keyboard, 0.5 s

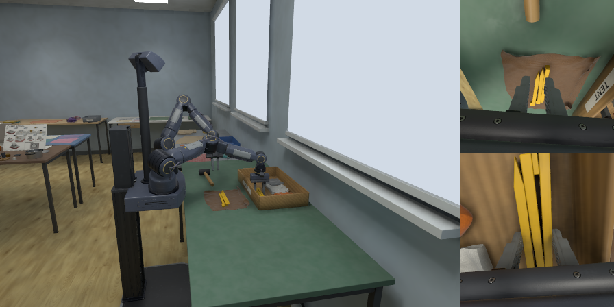R 178 660 1602, 0 100 1, -99 0 -12, 40. L -96 548 1738, 8 92 -38, 98 0 20, 20. Base. Camera 688, 0 25 97, 100 0 0

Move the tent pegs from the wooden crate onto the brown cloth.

R> r11 s1 x6
